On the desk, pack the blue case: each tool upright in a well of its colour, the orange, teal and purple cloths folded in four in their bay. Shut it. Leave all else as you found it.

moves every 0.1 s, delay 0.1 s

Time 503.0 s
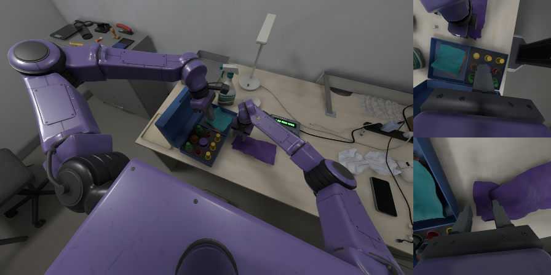C563 R546669338504600497588495452046e589605270 L507622334531594485457500410000e410555324 E525562

R499516501
R500512500
R500507500
R500504500
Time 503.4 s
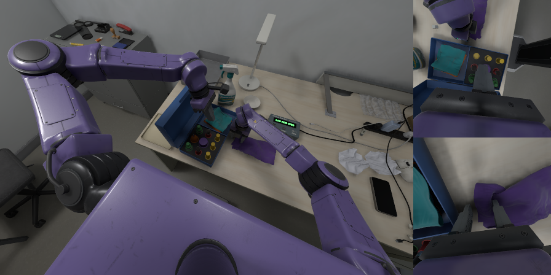C563 R545675339504600498587496451046e586608269 L507622334531594485457500410000e410555324 E525562

hold
hold
hold
R501500499500500500493
R503500498499500500486
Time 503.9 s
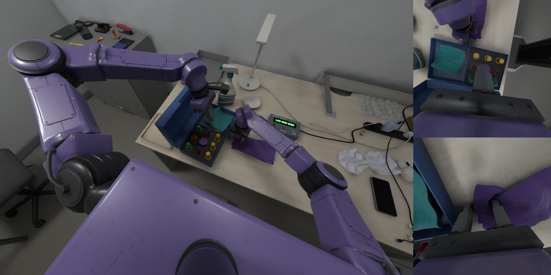C563 R545676339504600498587496451046e586608269 L507622334531594485457500410000e410555324 E525562

R504500498499500499500
R505501497499500499493
R505500497499500498500
R505501497499500498494
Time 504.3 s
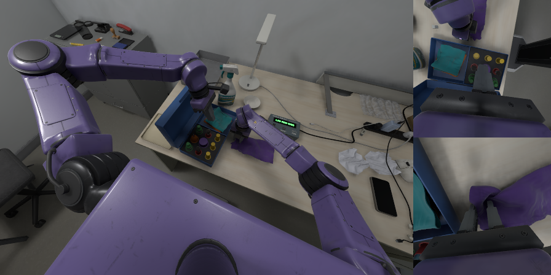C563 R546676338505600497587495451025e587608269 L507622334531594485457500410000e410555324 E525562

R505500498499500498500
R505501498499500498493
R505500498498500497500
R505500497497500495496
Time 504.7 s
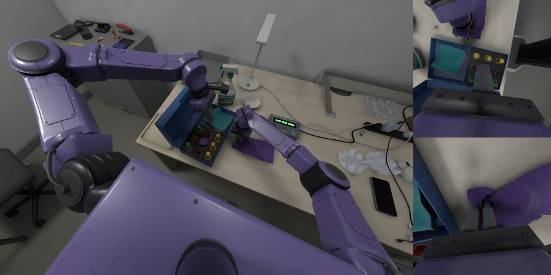C563 R548676337507600496587492451012e588608269 L507622334531594485457500410000e410555324 E525562

R504500497496500493500
R504500498495500491497
R504500499496500492500
R502500499498500495504
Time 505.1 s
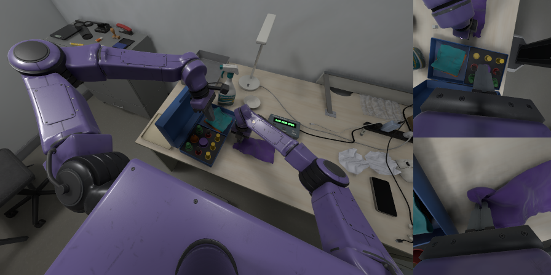C563 R549676336513599492586484452004e586606271 L507622334531594485457500410000e410555324 E525562

hold
R500501500500500500497
hold
R500501500500500500504
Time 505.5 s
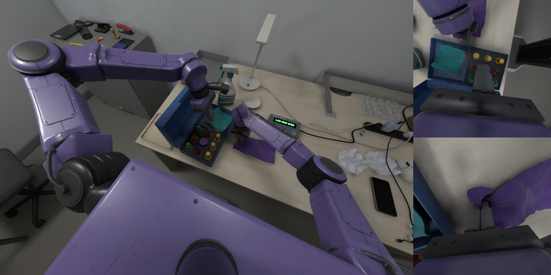C563 R549676336518598490586480452003e584605272 L507622334531594485457500410000e410555324 E525562

R500500500
hold
R499500500500500500495
hold
